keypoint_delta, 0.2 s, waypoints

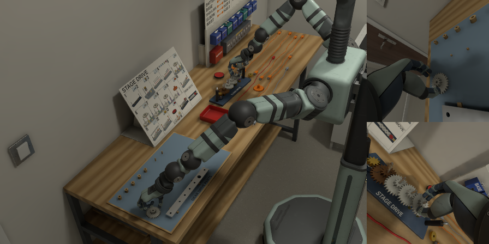R 194 1121 1813, 0 100 0, -81 0 59, 27, tips 13 19 105, 20 58 106, 5 59 105, -8 34 55. L -189 1156 991, 0 100 -1, 100 0 5, 40, tips 12 -13 104, 20 -65 105, 5 -66 105, -9 -34 55. Base. Camera 1203, -4 62 79, 100 7 0

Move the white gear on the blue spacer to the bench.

R500504500492500506507501496t500504500i500494500m500494500r500500500 L500500500505499501496499500t500500500i500500500m500500500r500500500 B500500500
